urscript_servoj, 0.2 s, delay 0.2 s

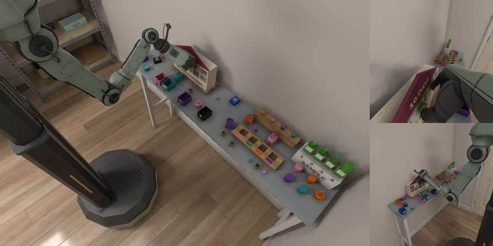R joints -9 15 105 -38 -90 92, 684 -28 159, 53 7 -85, 13 -99 0, 38, tips 19 17 149, 19 96 150, 8 53 89, -13 48 80. Torso joints 689. Base. Camera 72 -767 1008, 34 44 -83, 77 -63 -2
servoj([-0.1657, 0.2680, 1.8409, -0.6623, -1.5722, 1.6124])
rq_move(170)
set_thumb([0.019, 0.017, 0.149])
set_index([0.019, 0.096, 0.150])
set_middle([0.008, 0.053, 0.089])
set_ring([-0.013, 0.048, 0.080])
set_torso([0.689])
set_base([0.000, 0.000, 0.0000])

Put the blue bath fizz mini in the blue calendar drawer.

servoj([-0.0962, 0.2109, 1.9103, -0.6380, -1.5684, 1.5673])
rq_move(177)
set_thumb([0.019, 0.018, 0.149])
set_index([0.019, 0.093, 0.150])
set_base([0.000, 0.000, -0.0002])
